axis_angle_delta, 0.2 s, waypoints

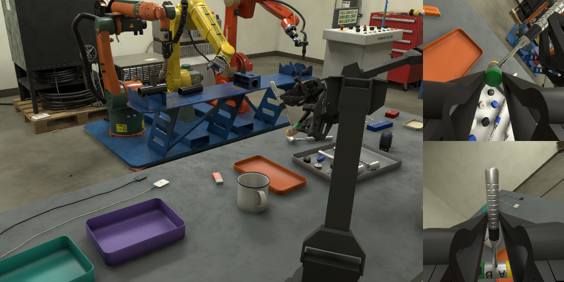R 497 1 228, 29 95 -9, 75 -28 -60, 15. L 407 24 169, 77 -20 -61, 26 -77 58, 24. Camera -165 997 582, 64 -66 -39, -72 -70 1

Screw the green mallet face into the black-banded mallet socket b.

right position: -0.1 0.1 0.0; rotation: -0.43 0.19 0.88 0.2; gripper: 0.6
left rotation: 0.75 -0.23 -0.62 25.8; gripper: 1.4
